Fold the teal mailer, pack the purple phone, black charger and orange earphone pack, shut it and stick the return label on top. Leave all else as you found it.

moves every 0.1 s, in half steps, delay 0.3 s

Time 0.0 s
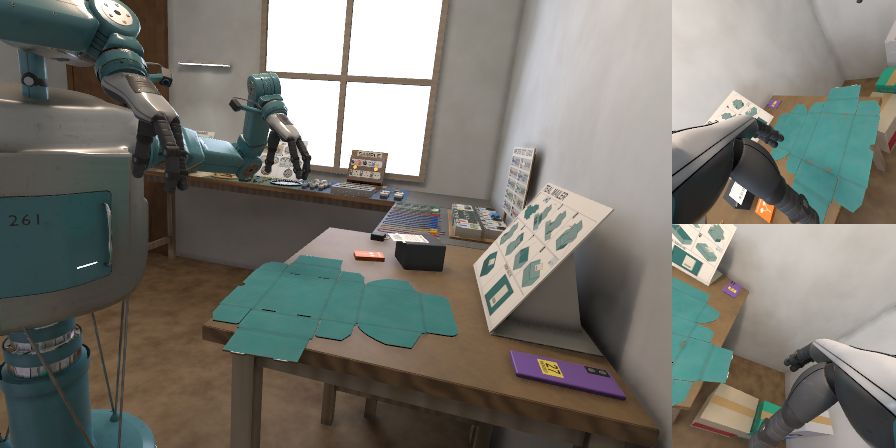C513 R438519386500600500576500436096t515488623i521606624m504606625e372476345 L470525484500600500424500565096t515512623i521394624m504394625e430526548

hold
B501503505
B504511517
B507521532
B509531546
B511539557
B512543564
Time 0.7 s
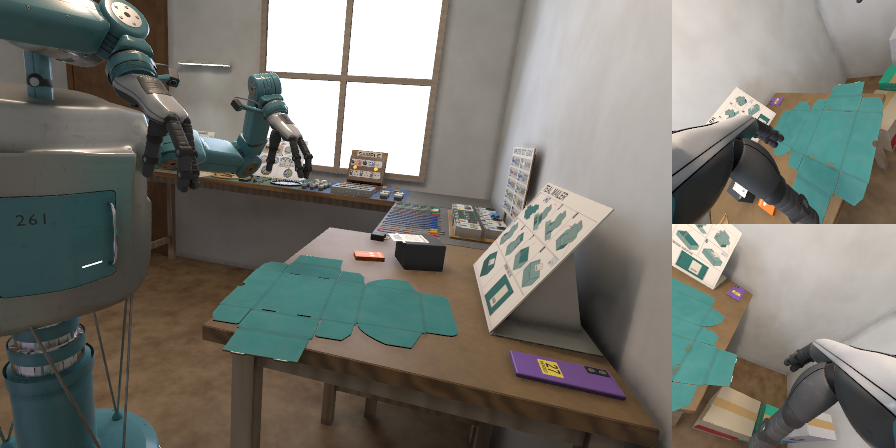C513 R445519393500600500580500440096t515488623i521606624m504606625e382476349 L472524493500600500420500561096t515512623i521394624m504394625e429526555

B513544567
B512543566
B511540560
B510533550
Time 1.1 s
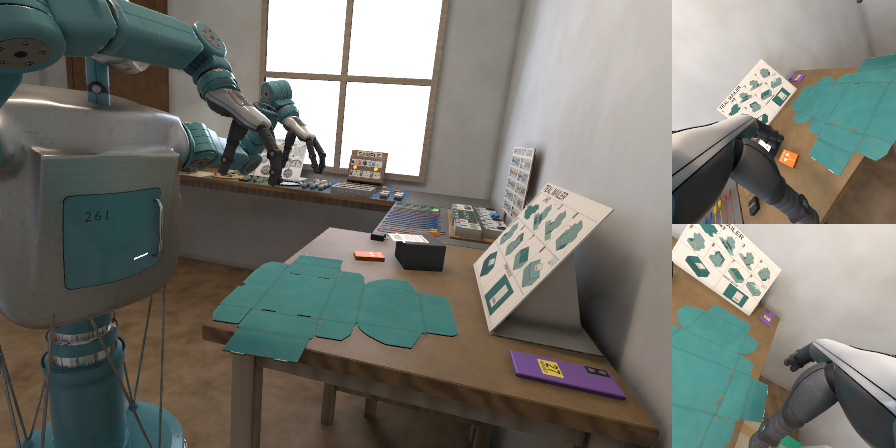C513 R469519426500600500590500456096t515488623i521606624m504606625e416476370 L477525529500600500410500544096t515512623i521394624m504394625e423526581

B507524537
B504514523
hold
hold
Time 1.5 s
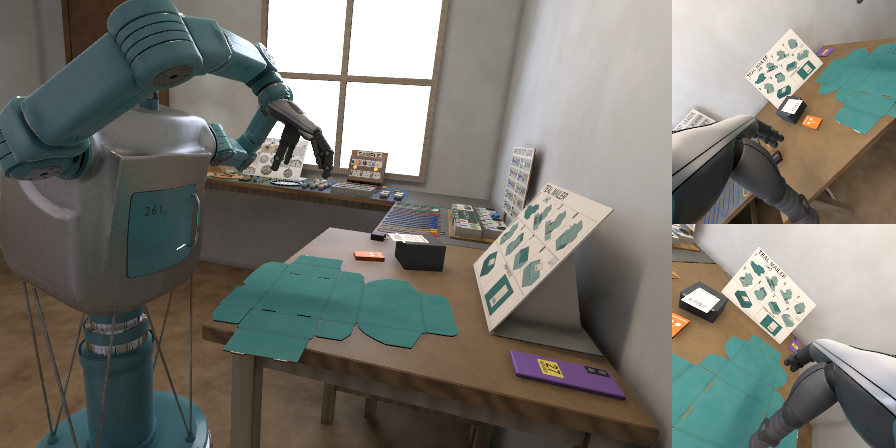C513 R485519458500600500596500472096t515488623i521606624m504606625e441476393 L476525561500600500404500529096t515512623i521394624m504394625e414526602

hold
hold
hold
hold
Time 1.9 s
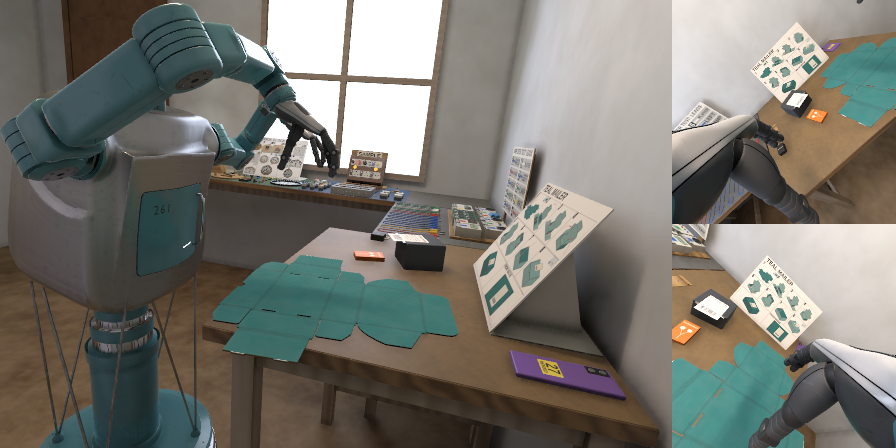C513 R485519458500600500596500472096t515488623i521606624m504606625e442476394 L475525561500600500404500528096t515512623i521394624m504394625e413526603

hold
R500498500 L500498500
R498486501e498492501 L498488501e515502498
R496468501e493478502 L498470501e525496499
R498454501501500498500e488464505 L498456501e528480498
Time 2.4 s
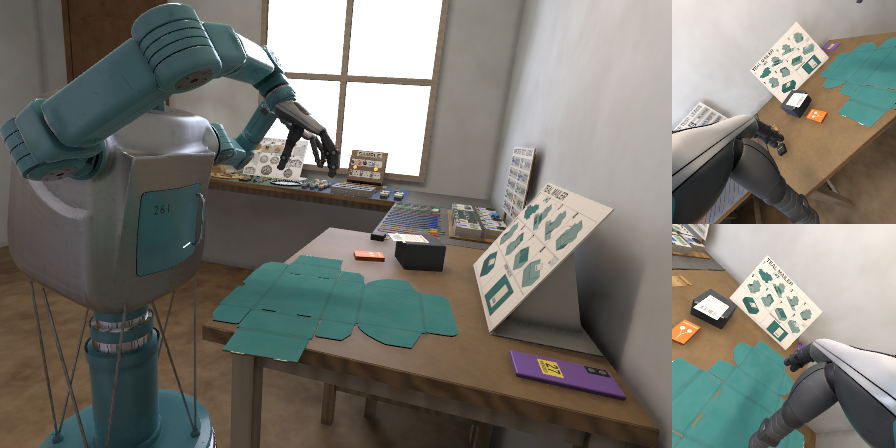C513 R485519458500600500596500472096t515488623i521606624m504606625e443476394 L475525561500600500404500528096t515512623i521394624m504394625e413526603

R498446501e486456504 L498446499500500500500e528466498
R500446500e486456506 L498444499e523460499
R500450500e486458506 L500450500e517460499
R502460499e488464505 L502460501e511466499
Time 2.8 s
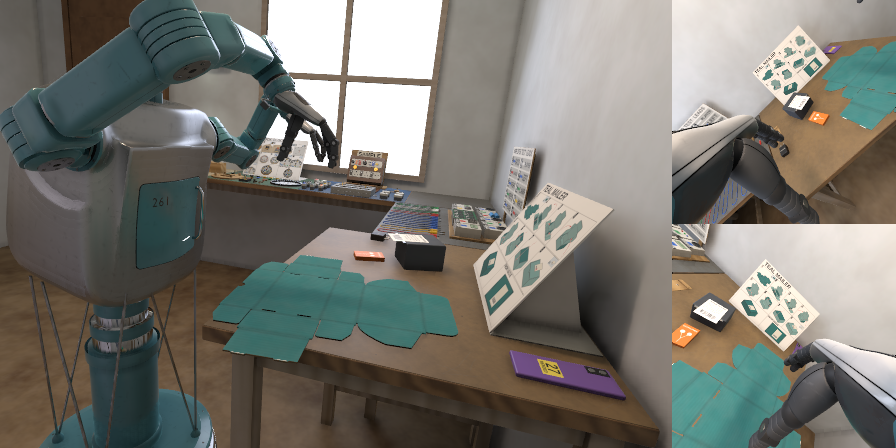C513 R485510459501600500596499472096t515488623i521606624m504606625e440469395 L474516561500600499404501528096t515512623i521394624m504394625e419522603

R502466499e491468503 L502464499e509470499
R502468499e493468504 L502466499e509472497
R502476499500500500500e493470502 L502476499e506480495
Le506494494
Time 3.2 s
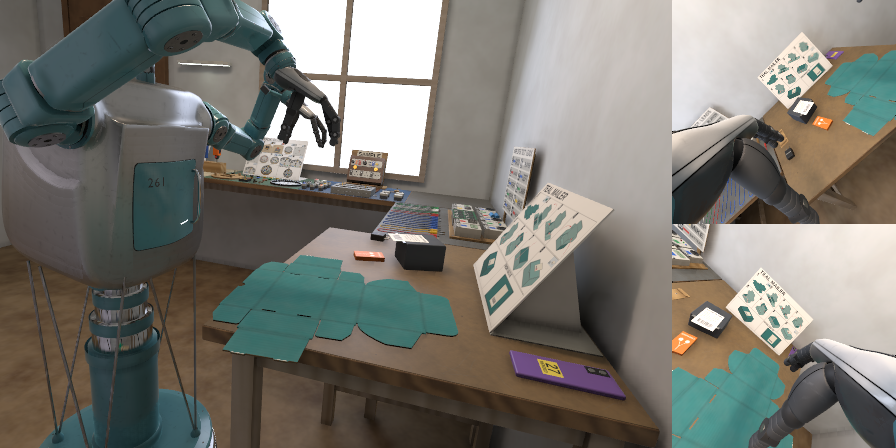C513 R485501459501600500596499472096t515488623i521606624m504606625e438461396 L474506561500600500404500528096t515512623i521394624m504394625e422514603

R502502499499500502500
hold
hold
R498496501
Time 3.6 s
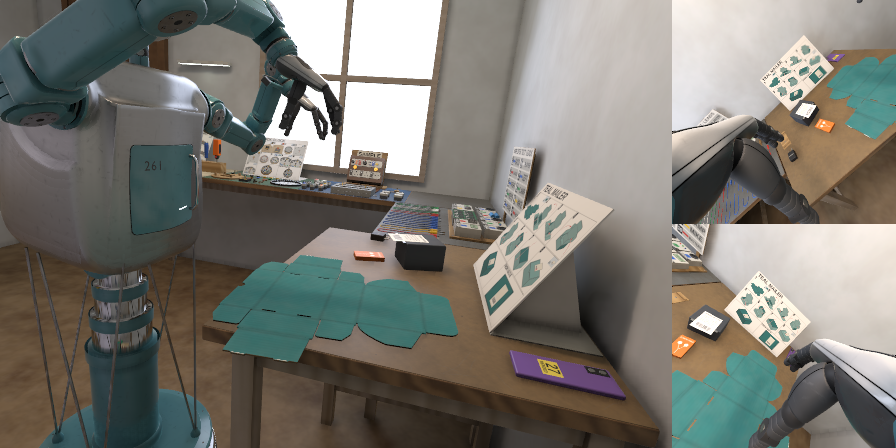C513 R485498458500600500596500472096t515488623i521606624m504606625e437457396 L475503561500600500404500528096t515512623i521394624m504394625e423512602

L500498500
R499500502
R498504506504500501500
R496508513511502504500
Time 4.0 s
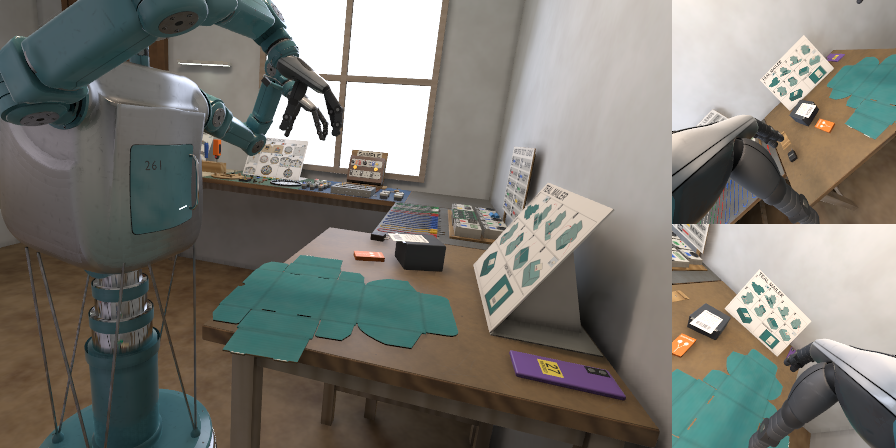C513 R485498458500600500596500472096t515488623i521606624m504606625e437457396 L475503561500600500404500528096t515512623i521394624m504394625e423512602

R491512522521502506500e502506494
R486516531528504511500e500506492
R482520538535506515500e501508490
R477520547542508519500e502512486
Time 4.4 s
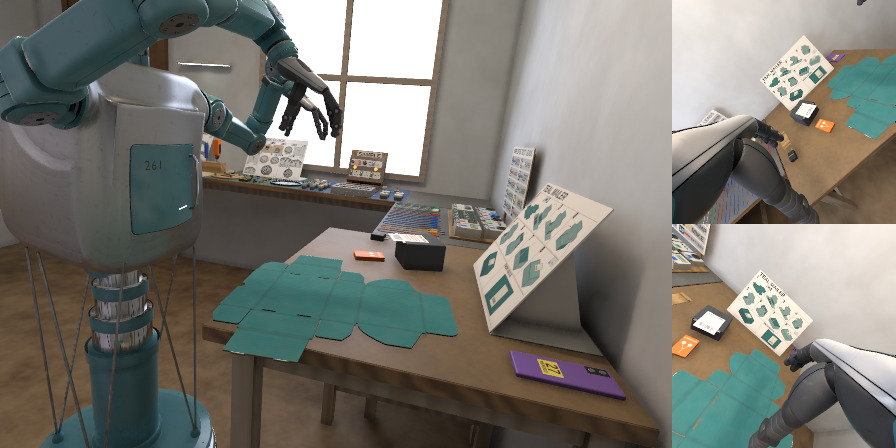C513 R484499461498600506596504472096t515488623i521606624m504606625e437458396 L475503561500600500404500528096t515512623i521394624m504394625e423512602

R473518554549512525500e504516487
R466512563555516532500e503516484
R462504568562522538500e503520482
R462492570568526544500e502520480
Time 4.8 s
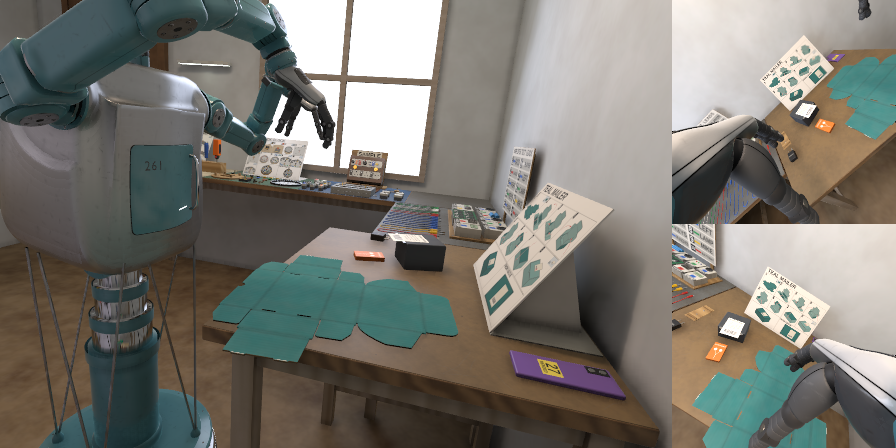C513 R479503473485592537592527470096t515488623i521606624m504606625e438461393 L475503561500600500404500528096t515512623i521394624m504394625e423512602

R462478568572532551500e501524475
R467464565573538562500e501526475
R476450558576544572500e499524475
R490438547578548580500e498528472
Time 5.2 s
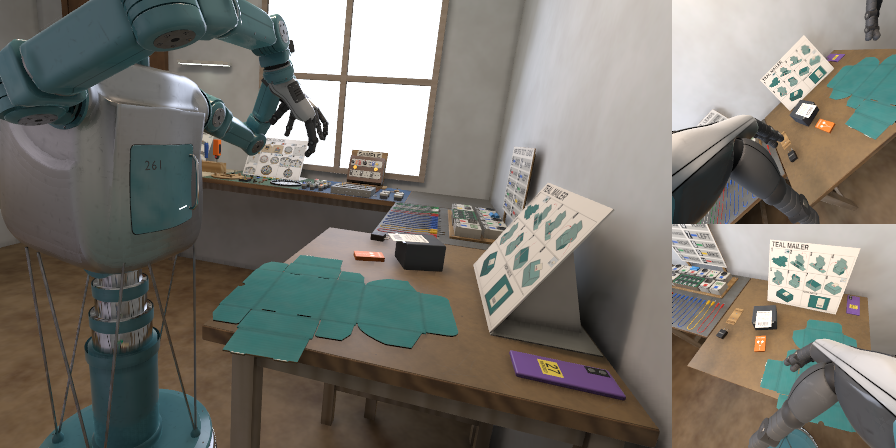C513 R470501489473556578571566477096t515488623i521606624m504606625e438465389 L475503561500600500404500528096t515512623i521394624m504394625e423512602

R507428531579550589500e500532473
R527422515581552598500e499536470
R548412494585552606500e499542470
R569406467589550611500e497550468
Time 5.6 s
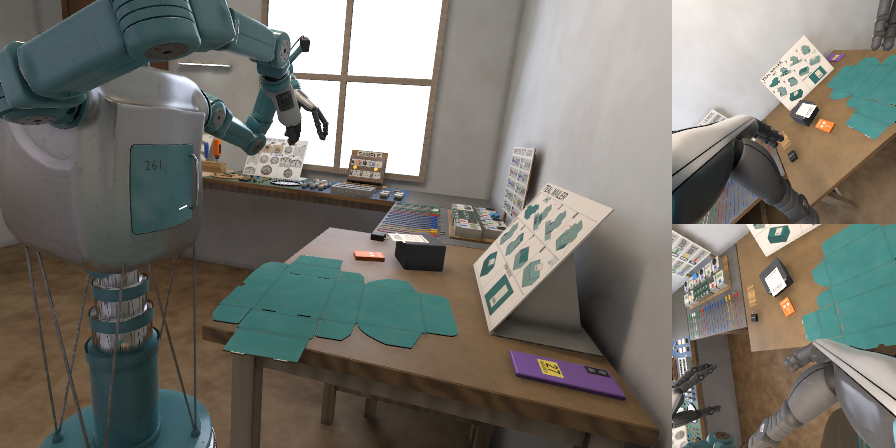C513 R468488500486500599527596504096t515488623i521606624m504606625e438470384 L475503561500600500404500528096t515512623i521394624m504394625e423512602

R586404437594548610500
R597418408595544607500
R605442384592542602500
R608476366588540600500e485572466
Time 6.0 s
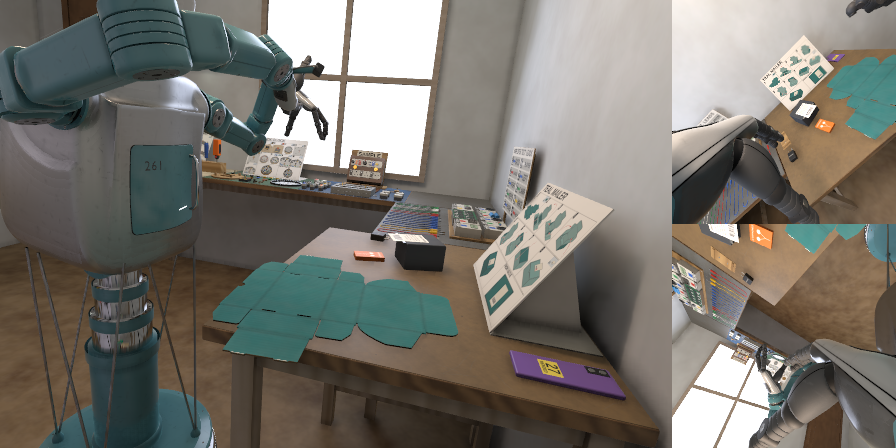C513 R482467496544453576468571563096t515488623i521606624m504606625e438479378 L475503561500600500404500528096t515512623i521394624m504394625e423512602

R600512359582538601500e482574469
R585550359576536601500e479572473
R566578366572532599500e475566473
R544600377566530598500e472562475
